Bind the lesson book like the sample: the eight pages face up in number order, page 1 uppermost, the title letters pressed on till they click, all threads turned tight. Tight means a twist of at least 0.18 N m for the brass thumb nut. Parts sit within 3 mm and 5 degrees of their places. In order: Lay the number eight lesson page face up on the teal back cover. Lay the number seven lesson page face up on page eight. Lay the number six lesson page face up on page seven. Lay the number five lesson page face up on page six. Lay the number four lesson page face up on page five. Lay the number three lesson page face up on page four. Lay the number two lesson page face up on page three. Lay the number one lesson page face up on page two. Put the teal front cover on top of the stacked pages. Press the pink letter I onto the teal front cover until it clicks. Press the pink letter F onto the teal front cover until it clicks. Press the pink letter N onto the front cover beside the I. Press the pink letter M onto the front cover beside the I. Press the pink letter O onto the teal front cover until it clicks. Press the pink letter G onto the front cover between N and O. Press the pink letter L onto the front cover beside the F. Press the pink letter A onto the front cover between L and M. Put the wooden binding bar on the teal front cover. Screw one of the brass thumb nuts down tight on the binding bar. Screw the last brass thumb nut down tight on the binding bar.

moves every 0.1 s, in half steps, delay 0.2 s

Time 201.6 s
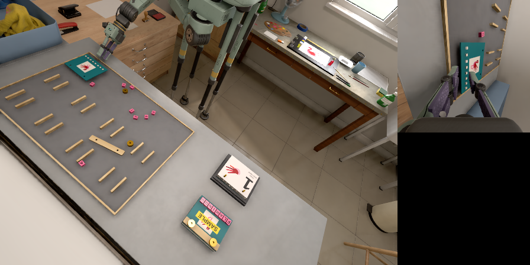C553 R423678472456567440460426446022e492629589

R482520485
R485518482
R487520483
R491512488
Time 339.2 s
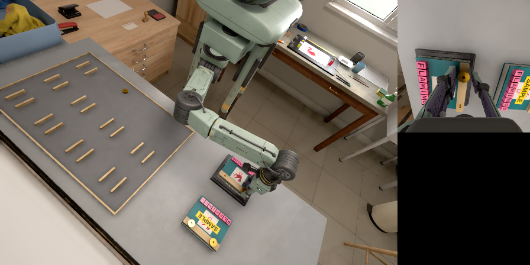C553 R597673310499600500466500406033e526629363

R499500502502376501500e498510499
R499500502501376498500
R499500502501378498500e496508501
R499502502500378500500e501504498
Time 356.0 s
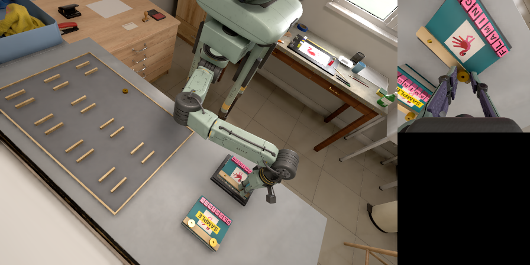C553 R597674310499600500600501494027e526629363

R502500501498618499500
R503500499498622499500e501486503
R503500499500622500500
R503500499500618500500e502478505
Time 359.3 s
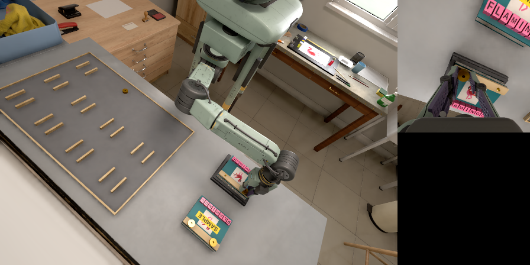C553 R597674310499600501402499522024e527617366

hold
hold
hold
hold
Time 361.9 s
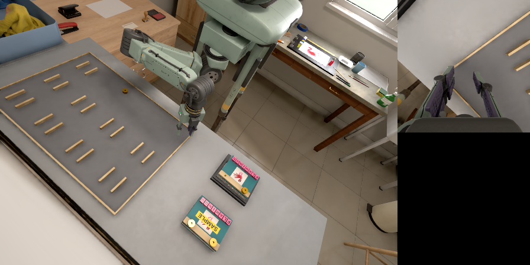C553 R527668370500600499406500467043e469625438

R413504573502480501500e511496637
R412504575502480501500e523490638
R412504575502480501500e529502627
R410502574502480501500e538500620
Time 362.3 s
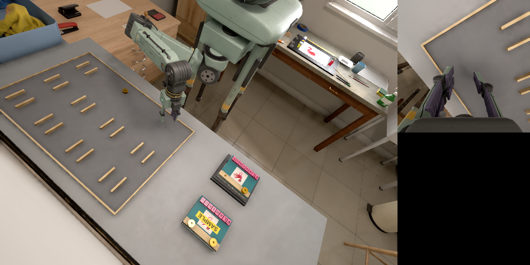C553 R509669386500600499412500453043e471625467

R413502573500480500500e543506606
R412502575500480500500e551498601
R412504575502480501500e550500588
R413504573501480503500e552494576
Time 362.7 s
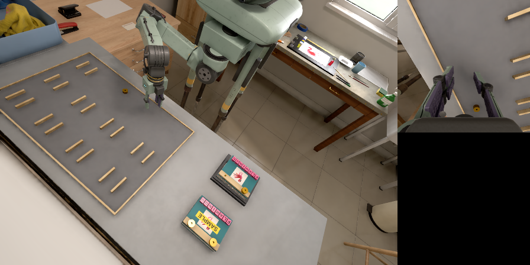C553 R490670402501600499419500441043e480626491

R411504572501478503500e547502565
R413502571500478500500e545498554
R413508571500480500500e542494544
R422516566501482503500e532506537
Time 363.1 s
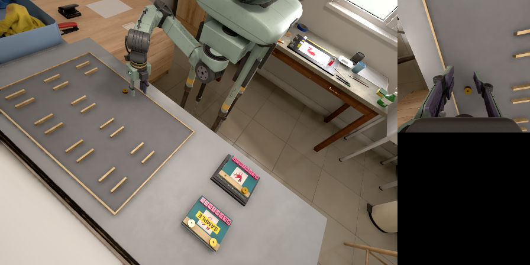C553 R472670418501600499429500429043e491626505

R440528549501486503500e517522525
R469542523e504526512
R492538506
R501520498
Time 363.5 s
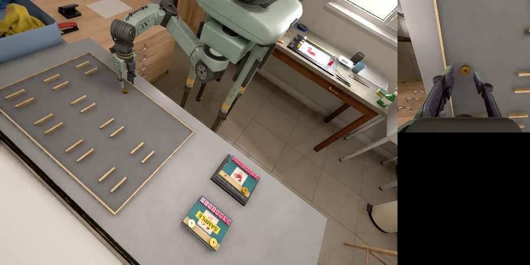C553 R460676428500600499436500423043e495629511

R501506498
hold
hold
hold
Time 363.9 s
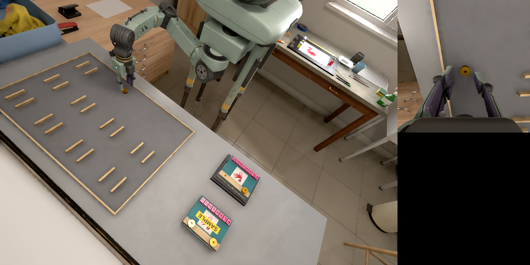C553 R460679428500600500436500423043e495630511

R496514499500498500495
R493528495500498500493
R495534496501498498500
R499528497
R500518500
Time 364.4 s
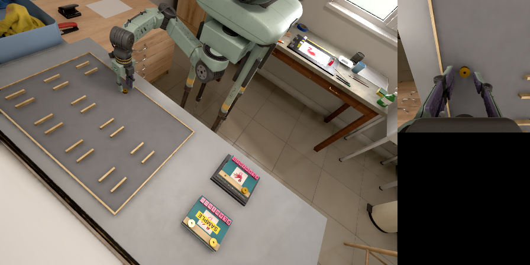C553 R459682428500600500437500422036e494633510

hold
hold
R500498500500500500464
hold
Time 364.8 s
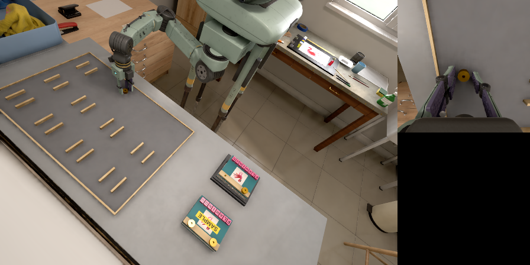C553 R459686428501600500437500422036e494634510

R500500500
hold
hold
hold
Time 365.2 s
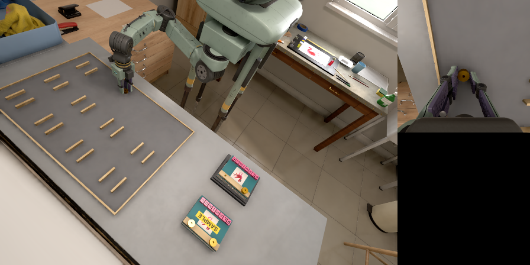C553 R459685428501600500437500422025e493634510

hold
hold
R501472498
R503442497e502466494
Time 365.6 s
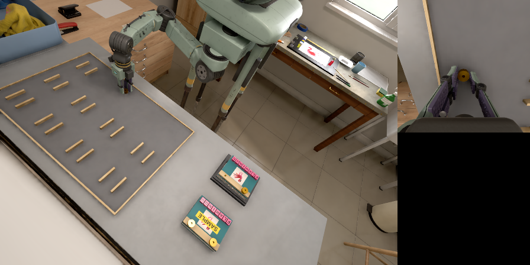C553 R459685428501600500437500422024e493634510

R509414493500494500500e501452490
R521406484500486500500e499450485
R546432461500466500500e487468476
R572464441500446500500e482464466
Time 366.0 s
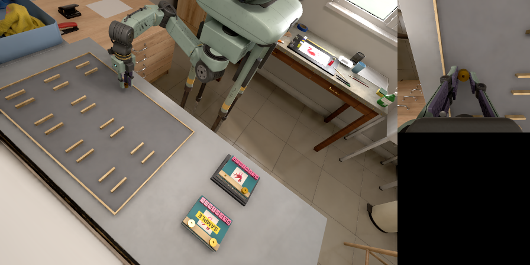C553 R461670426500600500441500419024e494626508

R586490431500436500500e480464461
R591498428500432500500e471474451
R592502426501430498500e457492440
R591502424499430497500e451500428
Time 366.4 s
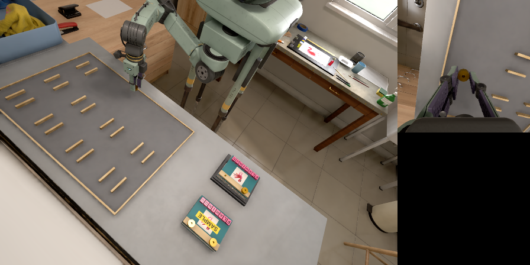C553 R480665410499600501486501401024e489619501

R587502427499432497500e451502421
R592500426499432497500e452500409
R590500426498432499500e456498397
R590500426498432499500e462494391
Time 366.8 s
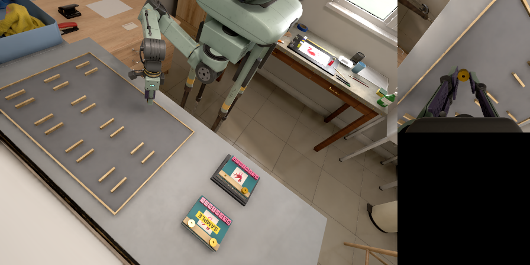C553 R496665397500600501529501404024e479619484

R590500426499432497500e468494380
R589500428501432498500e476494377
R589502428499432497500e486498372
R587500427498434499500e495500371
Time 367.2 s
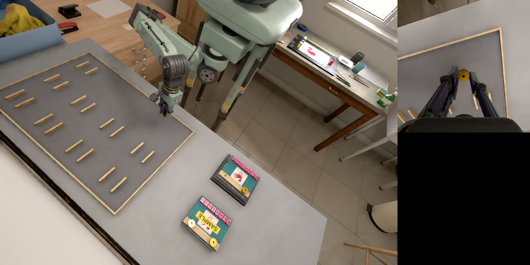C553 R515665381500600501572501430024e472617459

R587500427498434499500e504502368
R590500426498432499500e516502366
R589500428498432499500e527502370
R589500428498432499500e536504375
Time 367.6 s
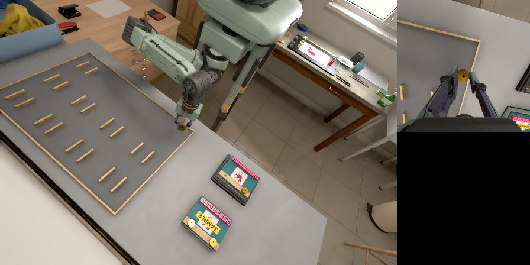C553 R533666366500600501596500472024e472617431

R590500426499432497500e545508378
R588500425499434497500e553512385
R585500426498434499500e560512392
R585500426498434499500e566514398
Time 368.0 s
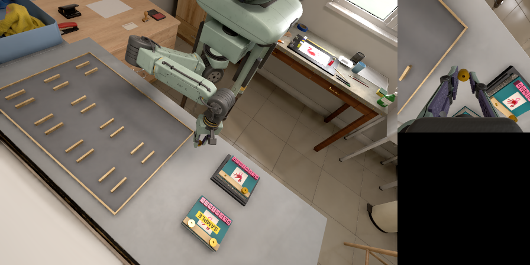C553 R552665350500600501598500521024e481618405

R582504429498440499500e568514410
R575510433498450499500e565516423
R555518445498470499500e552514444
R536522460498488499500e534512465
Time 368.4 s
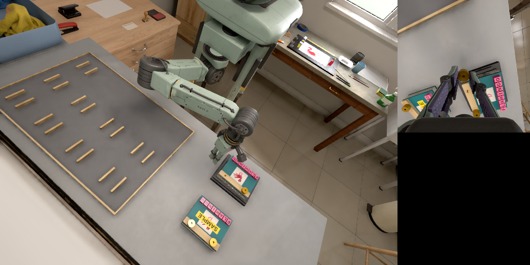C553 R569666335500600501580500560024e495620385

R514516477
hold
hold
hold
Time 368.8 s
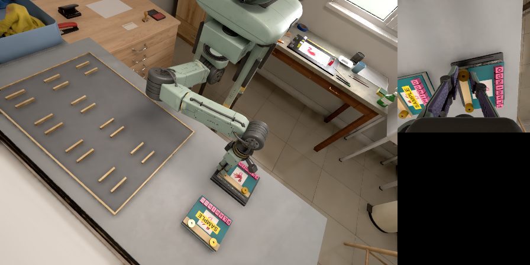C553 R574669330500600500576500565024e500622380

R500500500
hold
R503500499
R510502489
R519504477
R521510476
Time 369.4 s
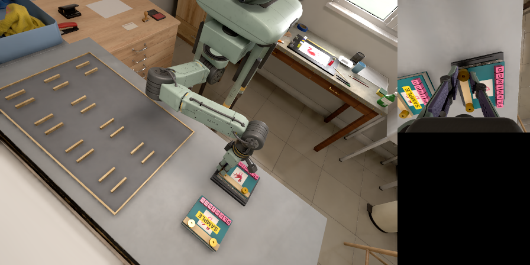C553 R575670329500600500577500564024e501622379

R515512482
R508510490
hold
hold
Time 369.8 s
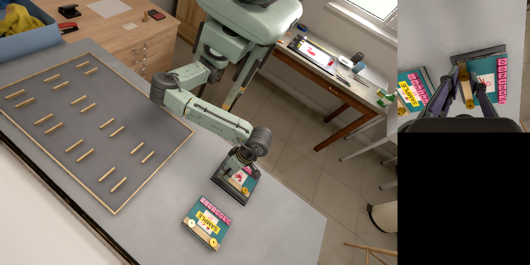C553 R578671325500600500577500564024e504624376

hold
R500502500
R500506500
R500510500
R499510502
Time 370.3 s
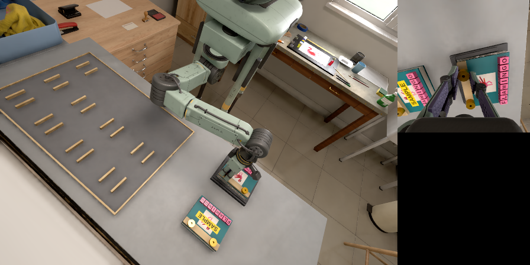C553 R578673325500600500577500564024e504624376

R499506502
R499506502502500501500
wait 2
R500504500502548501500e501484504
R500502500502598501500
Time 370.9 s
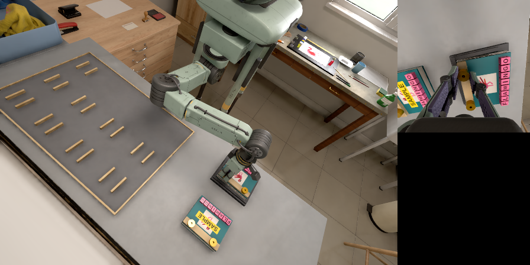C553 R578673325500600500577500564024e504625375

R500502500499622502500e503466510
R500502500499614502500
R502502501500590500500e503472510
R502500501500560500500
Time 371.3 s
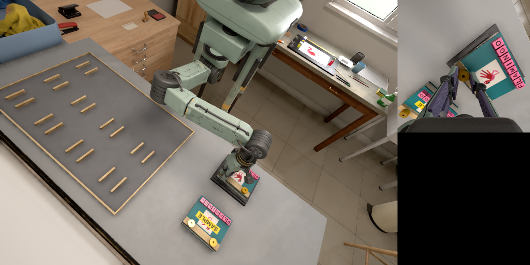C553 R578673325500600500600500504024e505619377

R502500501500544500500
R502502501502540501500
R502502501500540500500
R502502501500544500500e500514494
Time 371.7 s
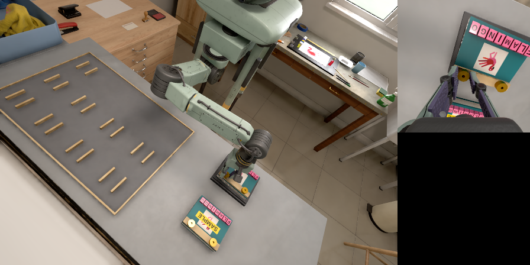C553 R578673325500600500592500461024e505616378

R502500501500572500500
R502500501500602500500
R502502501500618500500e503500499
R503502499500620500500
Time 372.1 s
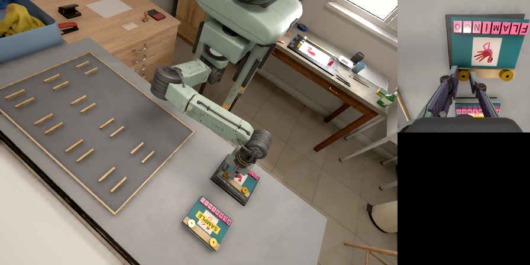C553 R578673325500600500566500425024e505616378

R501502498500620500500e501504496
R501502498500622500500
R501502498500622500500
R501500498499622502500e501506498
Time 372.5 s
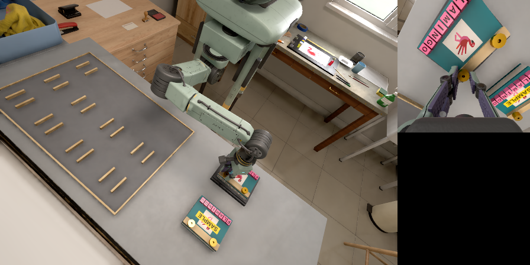C553 R578673325500600500475500403024e505616378

R501500498499624502500
R501502498500620500500e499510497
R501502498498622499500
R500502500499624502500e499496502
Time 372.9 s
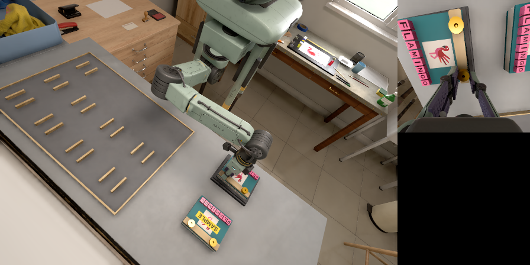C553 R578673325499600501415500447024e505617378

R500502500499624502500e498504499
R498500499499618502500
R498500499499588502500
R498500499499560502500
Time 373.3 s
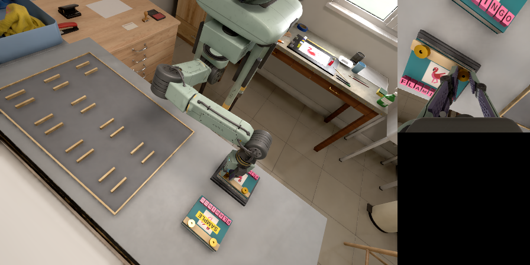C553 R578673325500600501405500531024e505617378

R498500499499546502500e497512497
R498500499499540502500
R500500500500540500500
R500500500500546500500
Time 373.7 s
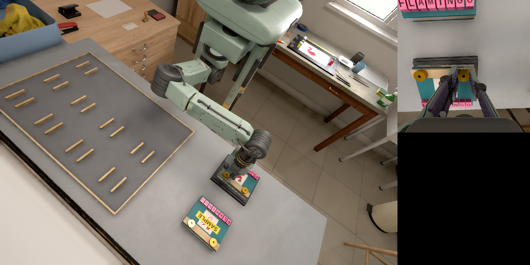C553 R578673325500600500430500571024e505618378

R500500500499572502500
R499500502499602502500e501502498
R499500502499618502500
R499500502500612500500
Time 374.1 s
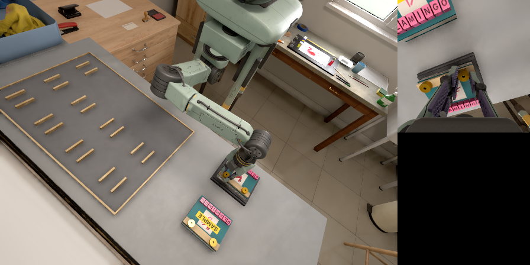C553 R578673325500600500475500597024e505616378

R499500502500574500500
R499500502500528500500
hold
hold
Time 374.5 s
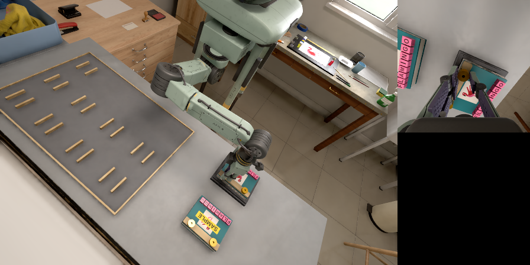C553 R578673325500600500528500596024e505615379

R500500500500450500510e499508497
R500500500500400500509
R500500500500376500500e498532489
R500502500502374501500
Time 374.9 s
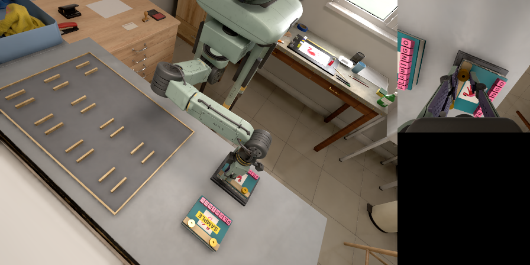C553 R578673325500600500506500600026e505617378

R500500500500378500500e499528491
R501500498501376498500
R499500497500376500500e498526493
R501502498500374500500
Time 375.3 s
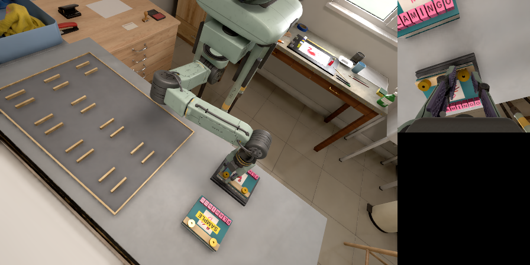C553 R578673325500600500419500559033e504624376

R502500501500378500500e503520492
R502500501502378501500
R501500498500376500500e504508495
R501502498501376498500e499488504
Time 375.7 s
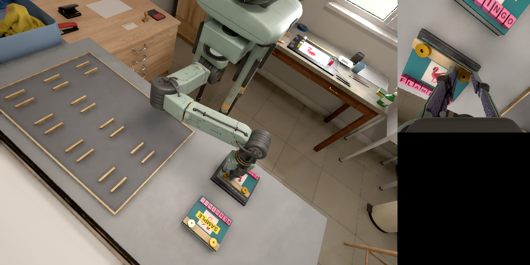C553 R578673325500600500401500484033e504629374

R500500500500376500500
R502498501500376500500e501512496
R502500501500376500500e502494501
R499500502500378500500e499488504
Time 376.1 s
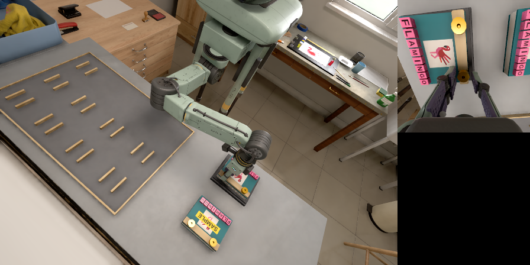C553 R578673324500600500450500413033e505630374

R499500502500378500500e501504498
R502500501503378499500e501510496
R502502501503378499500e502492501
R499500502500374500500e499494502
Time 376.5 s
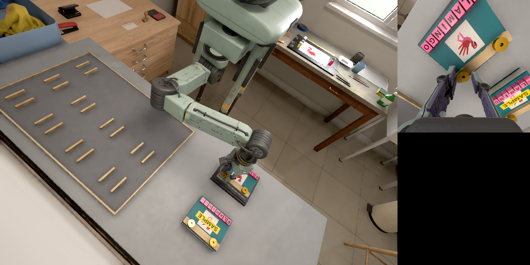C553 R578673325500600500536500407033e505629374

R497500501500378500500
R500500500501378498500e497502501
R500500500501376498500e499488504
R497498501500374500495e499496502
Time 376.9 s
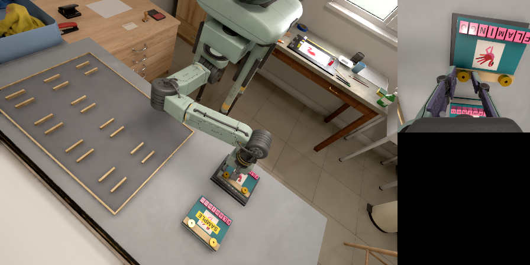C553 R578673325499600501595501469033e504629374

R499500502500376500500
R500502500501386498500e499520496
R500500500501428498500
R500500500500472500500
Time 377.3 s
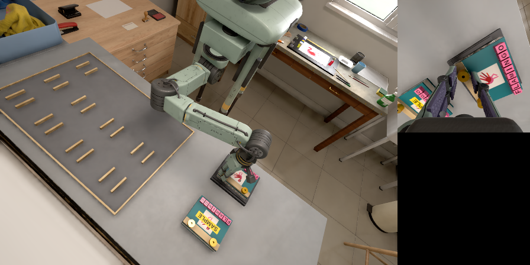C553 R578673325500600500583500555028e504631374

R500500500
hold
hold
hold
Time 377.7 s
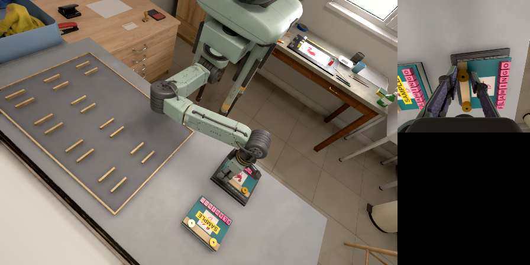C553 R578673325500600500569500572028e504631374

R500500500500550500472
R500500500500598500500e501480504
R501500498500622500500
R502500501500622500500e500476506
R502500501499624502500
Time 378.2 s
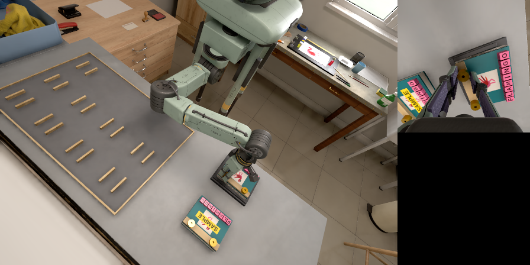C553 R578673325500600500594500535025e504629374

R502500501499622502500e502472507
R502500501500624500500
R502500501500624500500e504468508
R503500499500624500500
